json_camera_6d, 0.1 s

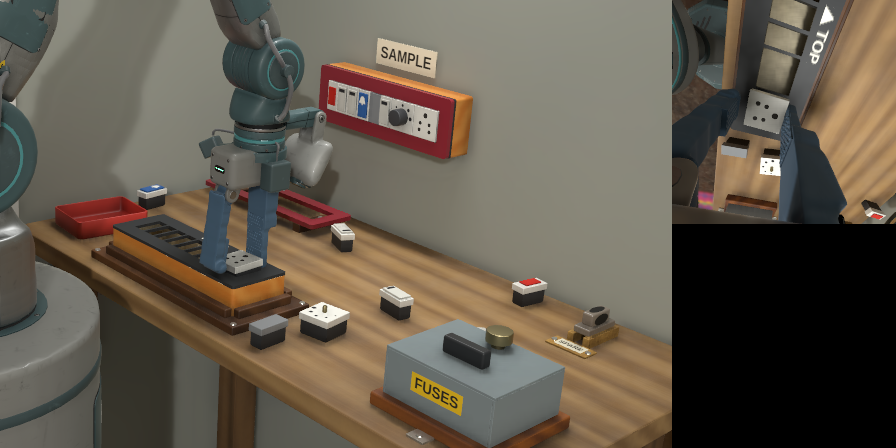R -106 41 1431, -8 94 33, 72 -17 67, 54. Camera 581, 7 -94 -33
{"arm": {"position": [-0.106, 0.041, 1.431], "rotation": [-0.685, -0.290, 0.669, 0.725, -0.175, 0.667], "gripper": 0.054}}

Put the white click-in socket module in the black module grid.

{"arm": {"position": [-0.106, 0.041, 1.430], "rotation": [-0.685, -0.290, 0.669, 0.725, -0.175, 0.666], "gripper": 0.058}}
